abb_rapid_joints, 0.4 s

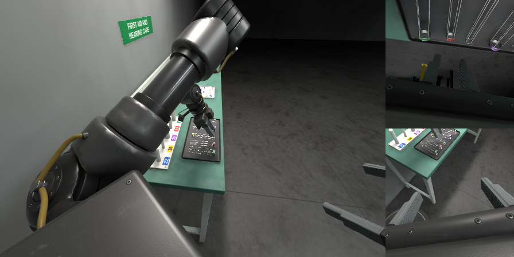R joints 110 39 -76 142 -56 -7 -62, 414 -42 287, 34 72 -61, 94 -21 28, 110. L joints 121 1 129 111 69 2 111, 528 374 100, 35 -34 -87, 80 60 9, 33. Torso joints 688. Camera 109 61 544, 53 56 -64, 72 -69 0
T_ROB_R: MoveAbsJ [110.0,38.7,-75.9,142.1,-56.0,-7.4,-62.2], vmax, fine, tool0;
T_ROB_R: g_MoveTo 110.0;
T_ROB_L: MoveAbsJ [121.3,1.5,129.0,111.4,68.6,1.8,111.0], vmax, fine, tool0;
T_ROB_L: g_MoveTo 33.0;
Set_torso [687.8];

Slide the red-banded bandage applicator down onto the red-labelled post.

T_ROB_R: MoveAbsJ [110.0,38.8,-75.9,142.2,-56.0,-7.4,-62.2], vmax, fine, tool0;
T_ROB_L: MoveAbsJ [117.2,3.2,131.8,108.3,67.9,0.6,117.9], vmax, fine, tool0;
